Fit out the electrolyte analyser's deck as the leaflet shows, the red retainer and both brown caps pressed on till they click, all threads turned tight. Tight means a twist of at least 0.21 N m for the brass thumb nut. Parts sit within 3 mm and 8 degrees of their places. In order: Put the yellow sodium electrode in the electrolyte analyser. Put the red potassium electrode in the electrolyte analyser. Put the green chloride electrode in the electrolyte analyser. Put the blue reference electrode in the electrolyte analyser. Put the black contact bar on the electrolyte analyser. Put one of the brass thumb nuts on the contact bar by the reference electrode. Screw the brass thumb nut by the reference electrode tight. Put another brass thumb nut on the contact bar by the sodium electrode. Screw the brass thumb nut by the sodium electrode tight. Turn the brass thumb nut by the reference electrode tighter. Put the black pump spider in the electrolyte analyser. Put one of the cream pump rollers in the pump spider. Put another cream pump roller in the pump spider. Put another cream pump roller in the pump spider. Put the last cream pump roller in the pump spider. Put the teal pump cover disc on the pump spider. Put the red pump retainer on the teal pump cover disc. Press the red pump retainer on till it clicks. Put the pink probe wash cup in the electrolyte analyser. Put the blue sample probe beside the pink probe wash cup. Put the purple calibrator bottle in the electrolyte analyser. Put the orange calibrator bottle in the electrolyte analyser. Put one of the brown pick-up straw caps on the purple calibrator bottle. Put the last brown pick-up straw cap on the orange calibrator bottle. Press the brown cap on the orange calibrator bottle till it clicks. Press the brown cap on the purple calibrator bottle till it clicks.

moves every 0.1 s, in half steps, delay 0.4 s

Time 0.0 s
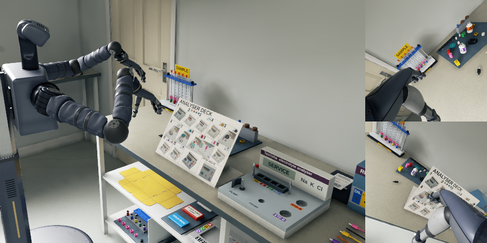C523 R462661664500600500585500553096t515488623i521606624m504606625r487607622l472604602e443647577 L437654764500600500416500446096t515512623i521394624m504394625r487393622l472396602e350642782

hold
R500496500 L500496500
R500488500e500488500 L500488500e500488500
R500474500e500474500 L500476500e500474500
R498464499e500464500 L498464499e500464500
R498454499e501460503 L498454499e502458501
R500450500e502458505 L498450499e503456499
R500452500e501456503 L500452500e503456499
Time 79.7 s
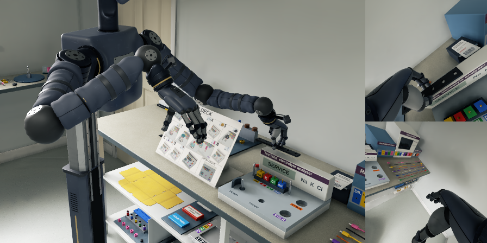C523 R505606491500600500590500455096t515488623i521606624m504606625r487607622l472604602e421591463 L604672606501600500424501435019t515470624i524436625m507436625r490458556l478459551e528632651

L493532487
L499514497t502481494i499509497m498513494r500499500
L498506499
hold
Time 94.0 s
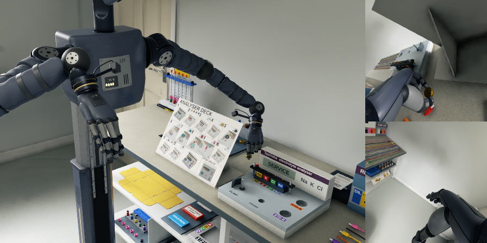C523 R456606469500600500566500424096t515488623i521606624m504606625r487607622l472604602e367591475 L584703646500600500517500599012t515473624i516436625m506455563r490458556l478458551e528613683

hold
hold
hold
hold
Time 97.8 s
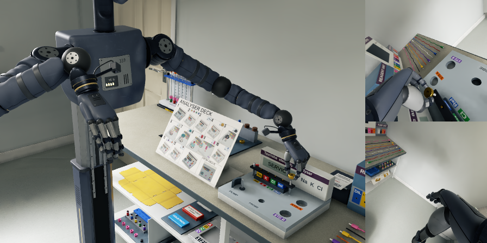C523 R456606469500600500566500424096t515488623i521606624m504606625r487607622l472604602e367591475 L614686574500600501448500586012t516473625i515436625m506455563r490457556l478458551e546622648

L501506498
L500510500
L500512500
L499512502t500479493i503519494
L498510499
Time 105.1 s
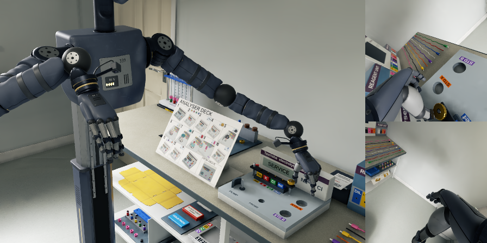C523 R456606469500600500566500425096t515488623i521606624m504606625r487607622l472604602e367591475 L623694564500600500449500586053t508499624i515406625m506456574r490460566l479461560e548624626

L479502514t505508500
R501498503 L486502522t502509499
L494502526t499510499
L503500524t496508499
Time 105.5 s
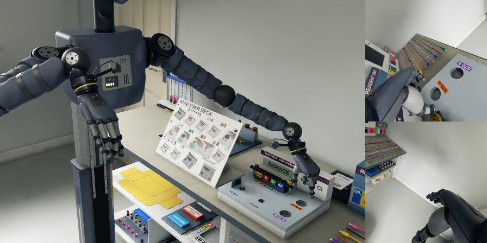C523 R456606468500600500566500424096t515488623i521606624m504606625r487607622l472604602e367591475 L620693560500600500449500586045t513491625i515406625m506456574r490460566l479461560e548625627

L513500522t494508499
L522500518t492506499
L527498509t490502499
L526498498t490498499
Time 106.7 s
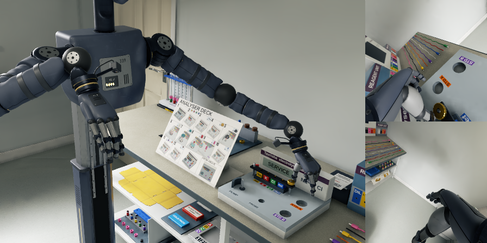C523 R457606469500600500566500425096t515488623i521606624m504606625r487607622l472604602e367592475 L623694564500600500448500586057t507504623i515406625m506456574r490460566l479461560e548624626

L470504510t518507501
L478504520t515512500
L493502528t508513499
R503498504 L506500528t502510499
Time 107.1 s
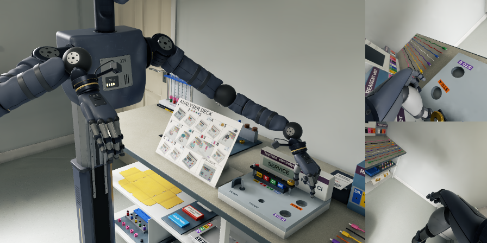C523 R457606469500600500566500424096t515488623i521606624m504606625r487607622l472604602e367592475 L621693561500600500449500586046t503492624i515406625m506456574r490460566l479461560e548625627

L513502522t496504499
L520500510t493501500
L520498501t491498500
L522498493t491495500
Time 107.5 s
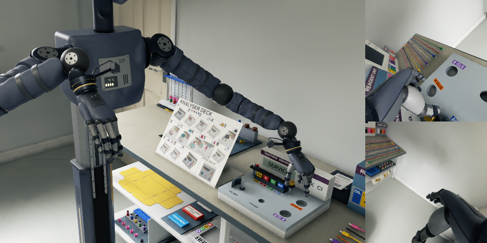C523 R456606468500600500565500424096t515488623i521606624m504606625r487607622l472604602e367592475 L616693563500600500449500586054t523500625i515406625m506456574r490460566l479461560e547626633

L522498487t491492501
L516496477t493491501
L507498470t497491501
L496500469t501491501
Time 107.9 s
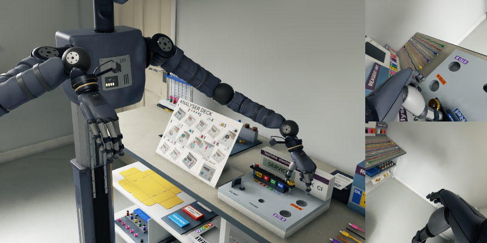C523 R456606469500600500566500424096t515488623i521606624m504606625r487607622l472604602e368592475 L619694567499600500448500586062t522508623i515406625m506456574r490460566l479461560e547625633

L485500472t505491501
L478500482t508493502
L473500491t511497502
L472502502t514502502
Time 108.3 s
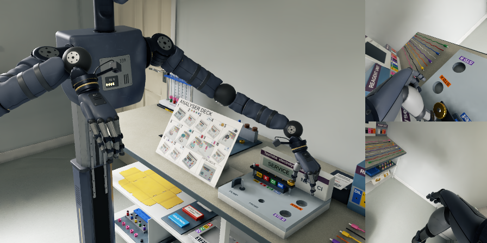C523 R457606469500600500566500425096t515488623i521606624m504606625r487607622l472604602e368592475 L623694565500600500449500586058t508504623i515406625m506456574r490460566l479461560e548624627

L474504511t513507500
L481504520t509511499
L492502525t504513499
L504500527t499511499
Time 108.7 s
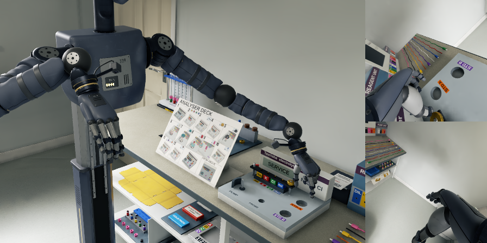C523 R457606468500600500566500424096t515488623i521606624m504606625r487607622l472604602e367592475 L620693560500600500449500586044t508490624i515406625m506456574r490460566l479461560e548625627

L511500522t496508499
R500500500 L510500512t494504499
Lt492501500
L500500500t493498500
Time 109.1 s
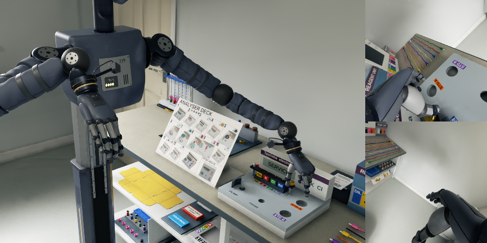C523 R456606468500600500565500424096t515488623i521606624m504606625r487607622l472604602e367592475 L616694563500600500449500586051t523497625i515406625m506456574r490460566l479461560e546626633

Lt492496500
L501500503t494497500i500505500
L497500510t497497501i500513500
L492496516i500513500
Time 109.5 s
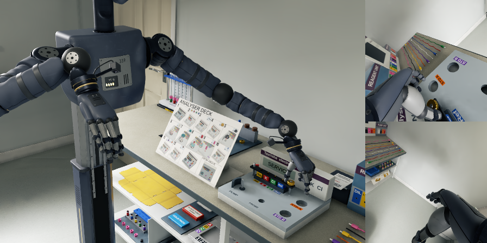C523 R456606469500600500566500424096t515488623i521606624m504606625r487607622l472604602e367592475 L618694566500600500448500586060t520507623i515406625m506456574r490460566l479461560e546626634

L493486514t500489501i501504500
L496470507t500481500i501507500m500500497r500500497l500500498e506484523
L496450507500498500500t500498500i500502500m500500501r499500500l501500500e510474532
L494434520500496500500t500496500m500500501r500500501
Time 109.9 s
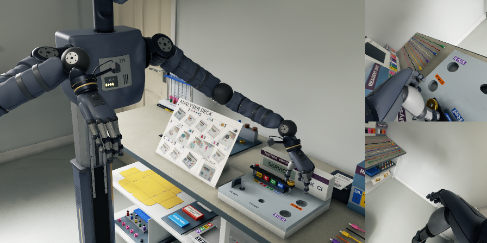C523 R456606469500600500566500425096t515488623i521606624m504606625r487607622l472604602e367592475 L617694567500600500448500586056t515505624i515412625m506456574r490460566l479461560e546626636

L487434556501490498500t500497500l500500501
L480440596502482496500t500497499i500499500
L474454621505476496500t500497499
L470464629505472496500t500498500i500503500
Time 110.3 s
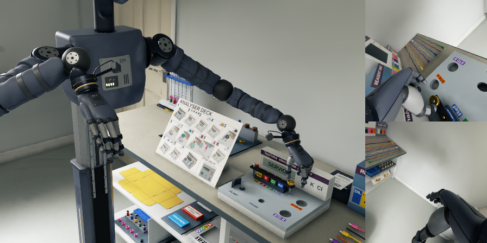C523 R456606469500600500566500424096t515488623i521606624m504606625r487607622l472604602e367592475 L616687569500600500448500585037t515491625i516421625m506456573r490460564l479461559e547623642

L471476627505470496500t501490500i501510499m500500498r500500498l500500498
L473484619505470496500t500498500i500499500m500501500r499500500l501500500
Re500502500 L475492606506470496500r500500501e503338520
L475496602505470498500m500500501r500500501l500500501e499364502
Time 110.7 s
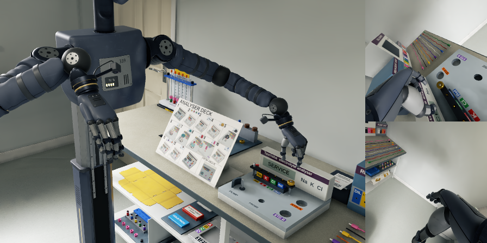C523 R456606468500600500566500425096t515488623i521606624m504606625r487607622l472604602e367592475 L613675587503600502438500579037t515490624i515420625m506456574r490460566l479461560e545611664

L476494609505468498500t500501500e486400506
L471496622508464497500
L470496633509460496500
L471496636509460496500
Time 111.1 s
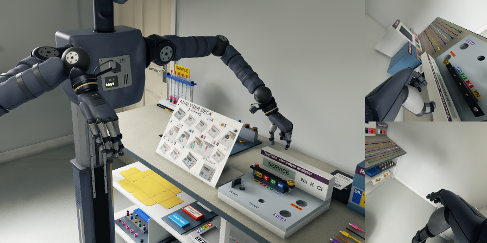C523 R456606469500600500566500424096t515488623i521606624m504606625r487607622l472604602e367592475 L607671613506600507423500564031t515486624i515422625m506457574r490460566l479461559e544579677

L470496633510462498500
L470498633510462498500
L471498631510462498500
L471496631509464500500
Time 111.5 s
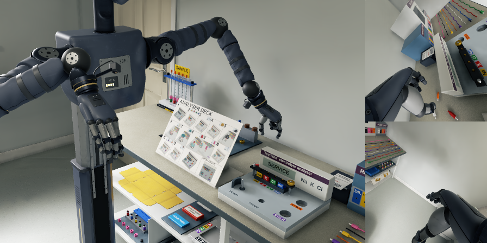C523 R456606468500600500566500424096t515488623i521606624m504606625r487607622l472604602e367592475 L602670637506599513409500542034t515487624i515420625m506456574r490460566l478461560e539562680

L473496632509466500500
L473496632509468500500
L472500629509470500500
L473512628508472502500
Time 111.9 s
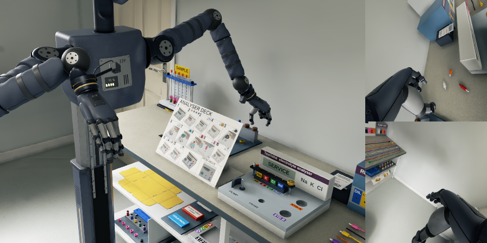C523 R456606468500600500566500425096t515488623i521606624m504606625r487607622l472604602e368592475 L595669666504598521401500516034t515487624i515420625m506456574r490460566l478461560e533555684

L479542608506478501500
L487586565504488500500e526576506
L494620524e541600494
L501628503e553608475
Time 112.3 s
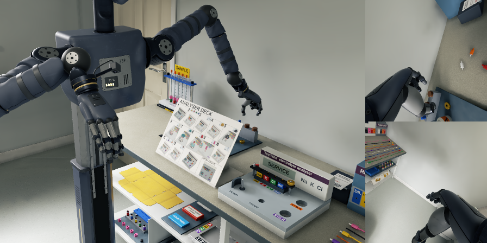C523 R456606469500600500566500425096t515488623i521606624m504606625r487607622l472604602e368592475 L589669695498596527400500492034t515487624i515420625m506456574r490460566l478461560e528552686

L503618495
L501596494
L500570496
L498544499
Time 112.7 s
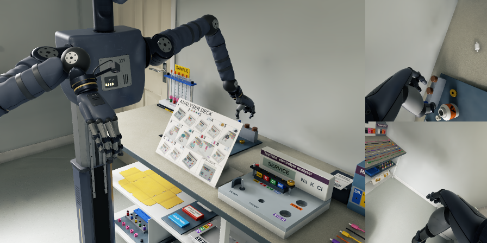C523 R456606469500600500566500424096t515488623i521606624m504606625r487607622l472604602e367592475 L585684711494596529402500481034t515487624i515420625m506456574r490460566l478461560e532566688

L498526499
L497512501
hold
hold
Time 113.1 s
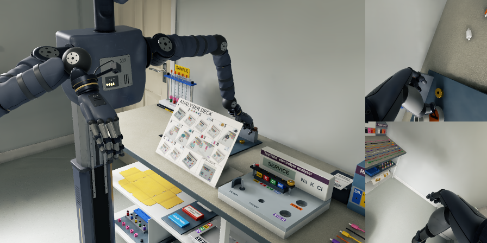C523 R457606468500600500566500424096t515488623i521606624m504606625r487607622l472604602e367592475 L586705710494596529402500482034t515487624i515420625m506456574r490460566l478461560e541584680

L502508496t500497500i500503500
L503518495499502502500t500494500i500505500
L501524494
L501524498t500496500i500505500e501526494
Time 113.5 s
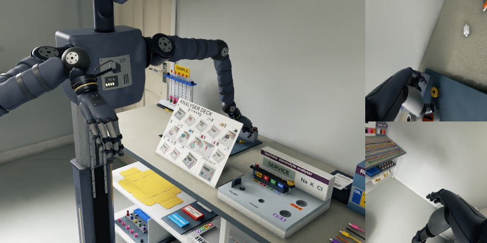C523 R456606469500600500566500424096t515488623i521606624m504606625r487607622l472604602e367592475 L586709710495595529402500481034t515487624i515420625m506456574r490460566l478461560e543588678

L500520500t500497500i500505500e496520500
L499512502t500497500e498514499
Lt500497500i500504500
Lt500496500i500504500
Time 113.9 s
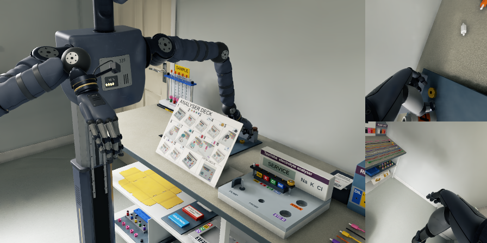C523 R456606469500600500566500424096t515488623i521606624m504606625r487607622l472604602e367592475 L586712709494596529402499482027t515482624i515424625m506456574r490460566l478461560e543591676

L500500500i500504500
Lt500496500i500504500
Lt500496500i500504500
Lt500496500i500505500
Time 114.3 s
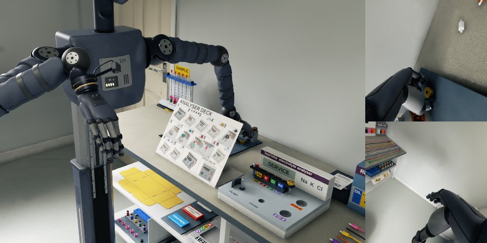C523 R456606469500600500566500424096t515488623i521606624m504606625r487607622l472604602e367592475 L586715709494596529402499482022t515479624i515428625m506456574r490460566l478461560e543594676

Lt500496500i500505500
Lt499500500i500501500
Lt500493498i501508497m500500499r500500499l501500499
Lt501485496i502515495m500500497r500500497l501500497
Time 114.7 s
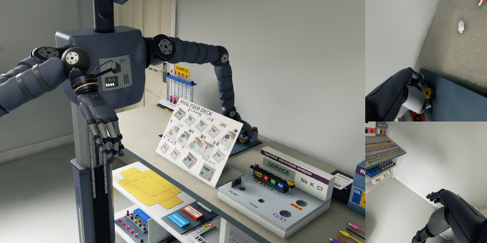C523 R456606468500600500566500424096t515488623i521606624m504606625r487607622l472604602e367592475 L586715709494596529402499482015t516475624i515433625m506456574r490460566l478461560e543594676

Lt502480494i503519494
Lt501486497i502512497m500500497r500500497l501500497
Lt501492498i501507498m500500497r500500497l501500497
Lm500500497r500500497
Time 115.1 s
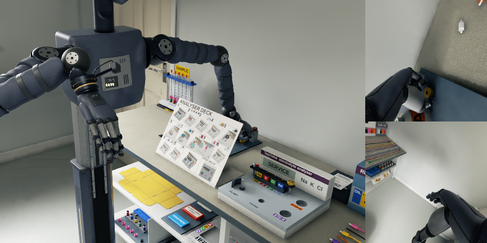C523 R456606469500600500566500424096t515488623i521606624m504606625r487607622l472604602e367592475 L586715709494596529402499482013t515474624i515435625m506456574r490460566l479461559e543594676

Lm500500497r500500497l500500498
L500496500m500500497r500500497l500500498
L500486500
L502472496m500500497r500499498l500499498
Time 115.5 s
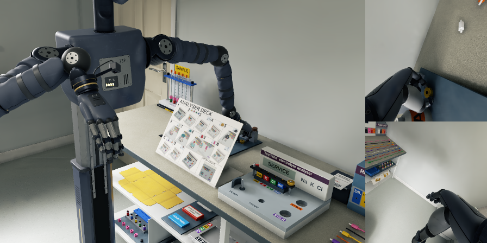C523 R456606469500600500566500424096t515488623i521606624m504606625r487607622l472604602e368592475 L586715709494596529402499482011t515472624i516436625m506456571r490460563l479461556e543594676

L509456482500502500500
L519442463500506500500t501491498i501509498m500500497
L530434437500510500500t501489497i501511497m500499498r499499499l500499499
L536430417500512500500t501487496i502513496
